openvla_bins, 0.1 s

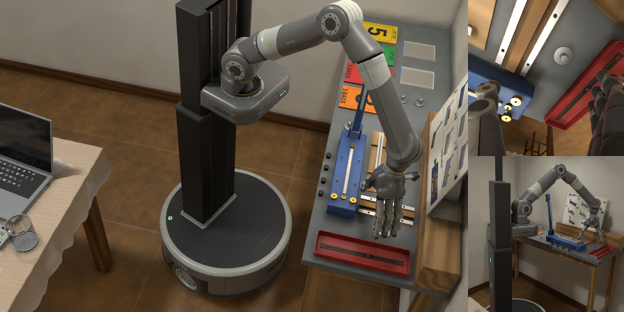R 442 165 1766, -13 68 72, 21 73 -66, 152, tips 0 -91 177, 30 91 178, 0 90 178, -30 91 178. Base. Camera 1495, 2 -67 -74

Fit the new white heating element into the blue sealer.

129 124 129 128 127 127 247 128 133 128 128 123 128 128 123 128 128 123 128 128 128 128
